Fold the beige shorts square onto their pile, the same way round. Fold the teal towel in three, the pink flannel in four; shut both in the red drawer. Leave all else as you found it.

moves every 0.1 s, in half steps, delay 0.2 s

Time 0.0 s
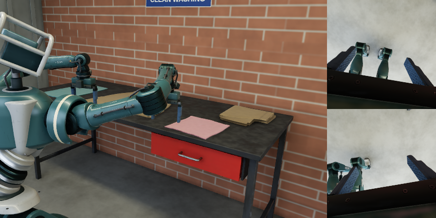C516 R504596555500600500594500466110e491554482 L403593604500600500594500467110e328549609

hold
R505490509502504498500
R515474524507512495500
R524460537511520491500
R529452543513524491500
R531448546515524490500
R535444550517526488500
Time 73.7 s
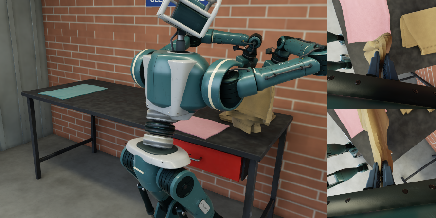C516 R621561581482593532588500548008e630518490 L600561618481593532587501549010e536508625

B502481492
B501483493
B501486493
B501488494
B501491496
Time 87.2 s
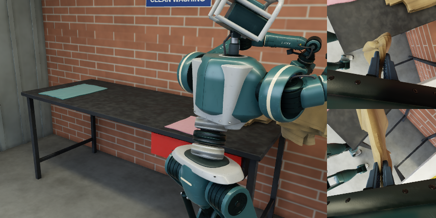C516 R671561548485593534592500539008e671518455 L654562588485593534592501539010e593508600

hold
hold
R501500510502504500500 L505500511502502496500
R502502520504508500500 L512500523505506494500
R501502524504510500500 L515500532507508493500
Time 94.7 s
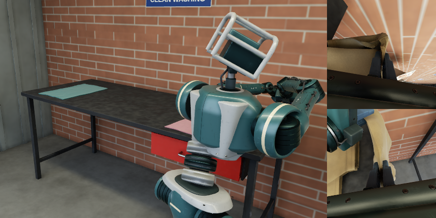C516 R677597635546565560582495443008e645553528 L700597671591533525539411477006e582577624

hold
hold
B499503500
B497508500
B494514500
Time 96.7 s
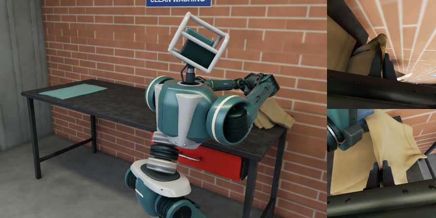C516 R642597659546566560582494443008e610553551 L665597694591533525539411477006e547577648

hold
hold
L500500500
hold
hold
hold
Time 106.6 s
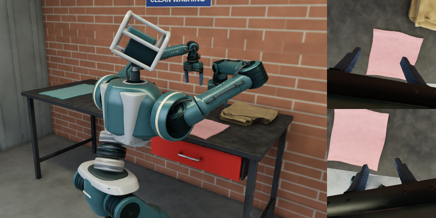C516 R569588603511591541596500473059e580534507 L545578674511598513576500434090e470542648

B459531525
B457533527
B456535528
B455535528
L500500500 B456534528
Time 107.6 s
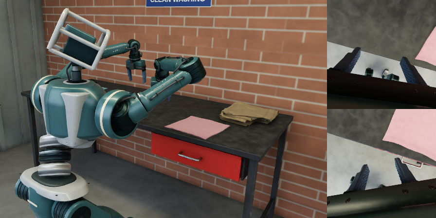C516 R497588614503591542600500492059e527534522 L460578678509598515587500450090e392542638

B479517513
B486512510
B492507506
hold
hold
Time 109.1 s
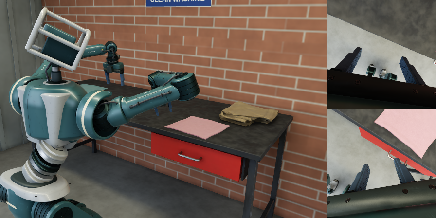C516 R505600592520585548595471513052e519545497 L432582667507598517591500459084e358542633

R556550462505484470500e507576440 L488512466500498500500
R548552469503484470497e500562448 L487512468500496500500
R535554478503486470500e498550464 L485510468500496500500
R524554486505486472500e496542477 L485510468498496500497
R515556494503482472500 L487510468498496500500
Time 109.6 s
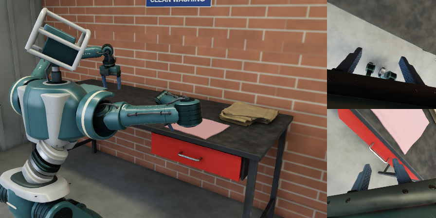C516 R521614581535575556580445524049e521563479 L428585658507598517592500462084e352542634

R512560499499482472496 L487512468500496502500
R510562505499482474500 L487510468500496502500
R511564507499482474500e507528513 L487512470e484494498
R511564509499482476500 L489510473500498500500
R511564509499484476500 L489508473500496500500
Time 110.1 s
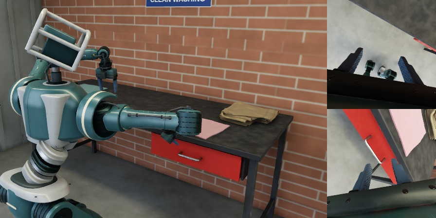C516 R524630581543565563558427535045e521570477 L425588650506598517594500465081e347542633

R511560513500484478500 L489510475
R509558513500486480500 L489508475498498500500
R509552511500488482500 L490506477498498500500
R507546511500488484500e502528520 L494506481500498500500
R503528506499494490500e501520510 L497504490
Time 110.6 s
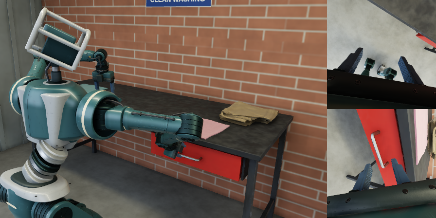C516 R527647584546556569536417543045e523577484 L422590642506598517595500468081e343542633

hold
R502498500500500500500
hold
hold
R505506509
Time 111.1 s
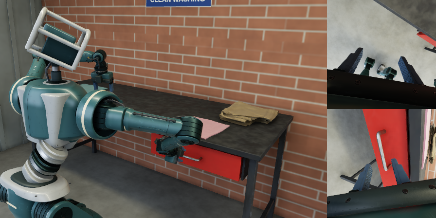C516 R528652585546553571529415544045e524581487 L421591641505598517595500468081e342541633

R512510517500500500496
R517516526
R521522530500500500495
R526524535
R528524537
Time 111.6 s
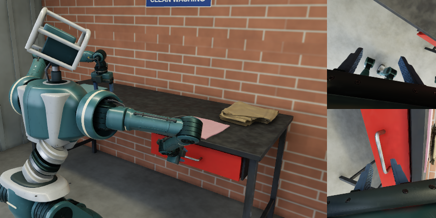C516 R531654589546553571529415544038e524582490 L421591641505598517595500468081e342541633

R526524535
R525522533
R519518528
R514514520500500500497
R507506511
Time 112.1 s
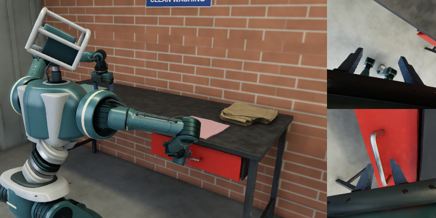C516 R538660598546553571529415544038e524586500 L421591641505598517595500468081e342541633

hold
hold
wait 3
R500500500500500500494
hold
R500500500500500500494
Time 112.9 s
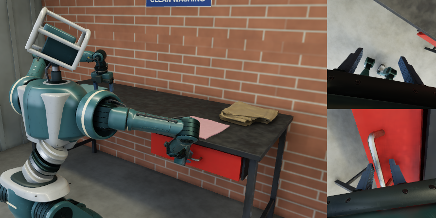C516 R540662601546553571529415544035e524587503 L421591641505598517595500468081e342541633

R500500500500500500494
R500500500500500500494
R500500500500500500494
R500500500500500500494
hold
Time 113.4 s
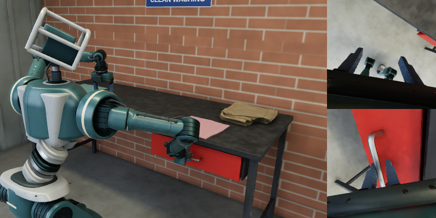C516 R540662601546553571529415544020e524587503 L421591641505598517595500468081e342541633

R502496502500500500495
hold
hold
hold
R502494502500500498496
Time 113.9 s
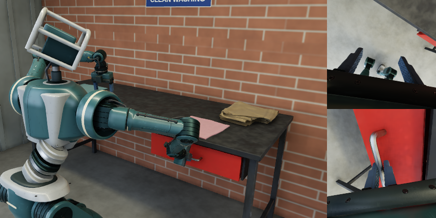C516 R539663601546554571530416545012e524587503 L421591641505598517595500468081e342541633

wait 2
R498494498
R495494491
R488494481e501494488
R485494474e502492482
R481494470e501496476
R479494468e501494472
R476494461
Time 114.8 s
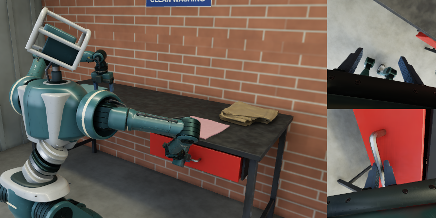C516 R537663597546554571530416544012e524587501 L421591641505598517595500468081e342542633

R474494459
R473494455
R473492453
R471492451
R471492451
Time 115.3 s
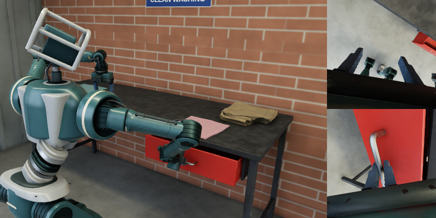C516 R531663587546554571530416544012e524587493 L421591641505598517595500468081e342542633

R471492449
R471492449
R472492447e492492465
R472492447e492490465
R473492449
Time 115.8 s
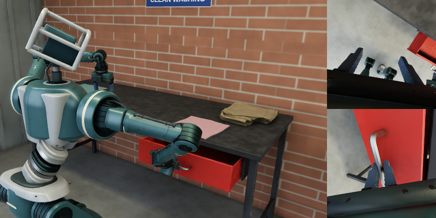C516 R522663575546554571530416545012e522587483 L421591641505598517595500468081e342542633

R475492451
R477492453500500496500
R479492455
R481492456
R482492460
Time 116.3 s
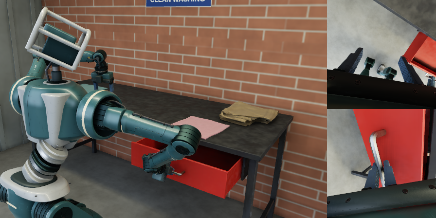C516 R514663563546554571530416544012e520585475 L421591641505598517595500468081e342541633

R486492464
R489492469
R493492473
R496492479
R502492486
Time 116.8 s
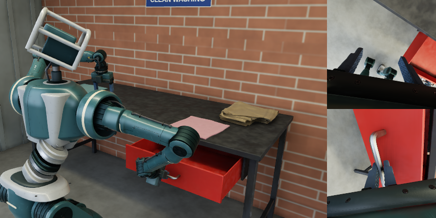C516 R507663553545554571530416544012e518585470 L421591641505598517595500468081e342541633

hold
hold
R503492488
R498492482
R493492475
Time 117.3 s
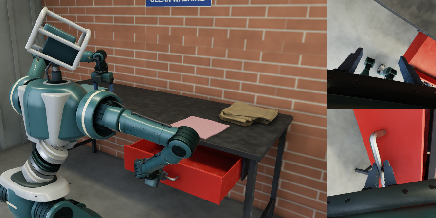C516 R506663551545554571530416544012e518585469 L421591641505598517595500468081e342541633

R489494471
R487494468e488498479
R487496468e488498477
R491496473e492496483
R494496479e497496494
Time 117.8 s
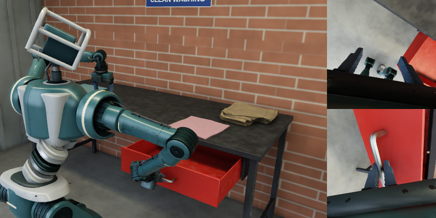C516 R502663546545553571530415544012e516584466 L421591641505598517595500468081e342541633

hold
hold
hold
R505498494498502498513
R506498497498502498524
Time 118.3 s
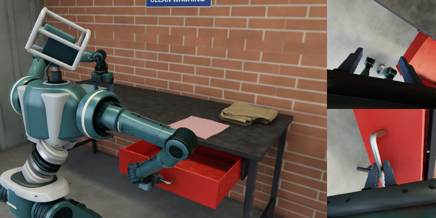C516 R501663543545553571530415544012e516584464 L421591641505598517595500468081e342542633

R500502498
hold
hold
hold
hold
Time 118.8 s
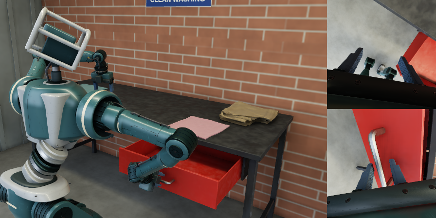C516 R501663543547553571530415544036e516584464 L421591641505598517595500468081e342542633

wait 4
B495501500
B483501500
B471501499
R498498498 B468501499
B476501499
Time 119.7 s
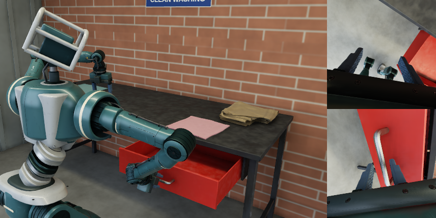C516 R499663541547554571530416545036e514584462 L419591639505599516595500468081e340542631

hold
B500502500
B503505500
B502509500
B500512500
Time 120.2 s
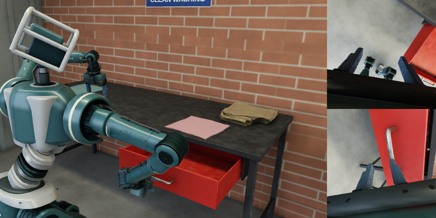C516 R493663533547553571530415544036e508584454 L414591631505598517595500468081e334542623

B500515500
B500517500
B501520500
B501523500
B500525500
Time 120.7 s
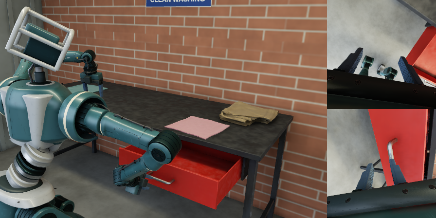C516 R487663537547553571530415544036e502584458 L407591635505598517595500468081e329542627

B500527500
B501530500
B501532500
B501533500
B501534500
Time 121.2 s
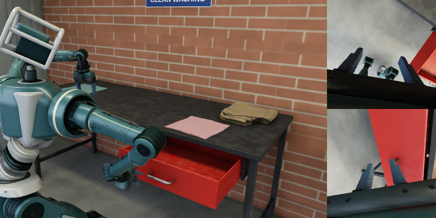C516 R475663546547553571530415544036e490584466 L395591644505598517595500468081e317542635

B501537500
B501538500
B501538500
B501538500
B501539500
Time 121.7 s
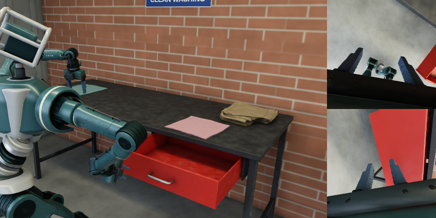C516 R458663557547553571530415544036e474584478 L378591655506598517595500468081e301542647

B502539500
B502539500
R500500500 B501539500
B501538500
B501537500
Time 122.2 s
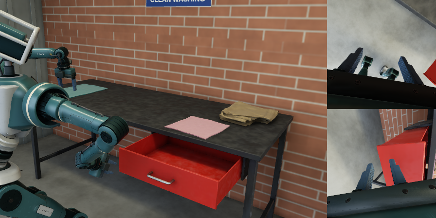C516 R441663570547553571530415544036e457584490 L361591668505598517595500468081e284542659

B501536500
B501534500
B501532500
B501531500
B501529500
